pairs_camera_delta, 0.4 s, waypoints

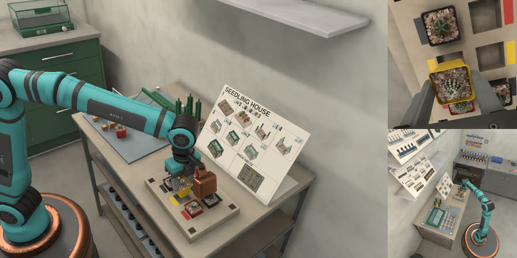R -38 186 1026, -4 80 60, 81 -32 49, 49. Base. Camera 865, 4 -80 -60

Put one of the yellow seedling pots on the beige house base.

position x=-1 y=+27 z=+20 rotation rx=-0.5 ry=+0.0 rz=+0.0 grip=-9 | base forward=+0 left=+0 turn_left=+0.0
